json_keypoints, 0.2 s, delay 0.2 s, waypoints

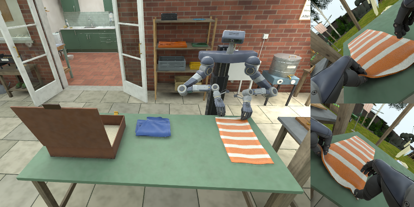R 391 -95 867, 14 12 -98, 98 9 16, 57, tips 15 11 124, 21 83 126, 4 83 125, -13 83 122, -28 86 109. L 414 86 834, 13 -12 -98, -98 12 -15, 0, tips 15 -37 126, 22 -53 126, 4 -51 127, -13 -47 122, -27 -49 110. Base. Camera 1671 -611 1744, -85 -5 -52, -5 100 -2
{"right": {"points": [373.5, -109.1, 984.8, 353.1, -98.3, 860.9, 428.7, -91.4, 872.9], "thumb": [14.8, 10.9, 124.3], "index": [20.9, 82.6, 125.6], "middle": [3.9, 82.7, 125.4], "ring": [-12.8, 83.5, 121.7], "little": [-27.6, 85.8, 109.2]}, "left": {"points": [398.0, 100.4, 952.3, 404.3, 87.4, 832.7, 424.0, 85.0, 835.7], "thumb": [15.1, -37.5, 126.1], "index": [21.8, -52.6, 126.3], "middle": [4.1, -51.4, 126.6], "ring": [-12.7, -47.1, 122.1], "little": [-27.2, -49.0, 109.6]}, "base": [0.0, 0.0, 0.000]}

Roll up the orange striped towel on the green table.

{"right": {"points": [372.3, -108.8, 985.0, 351.9, -98.0, 861.1, 427.3, -91.1, 873.0], "thumb": [14.9, 10.4, 124.2], "index": [21.2, 82.5, 125.6], "middle": [4.0, 82.1, 125.7], "ring": [-12.7, 83.1, 121.3], "little": [-27.6, 85.1, 109.5]}, "left": {"points": [400.3, 100.2, 958.0, 405.3, 87.3, 838.3, 424.9, 85.0, 841.1], "thumb": [17.1, -65.5, 115.1], "index": [19.8, -37.5, 120.3], "middle": [4.1, -43.4, 122.6], "ring": [-12.7, -47.0, 122.1], "little": [-27.1, -49.0, 109.6]}, "base": [0.3, 0.4, 0.000]}
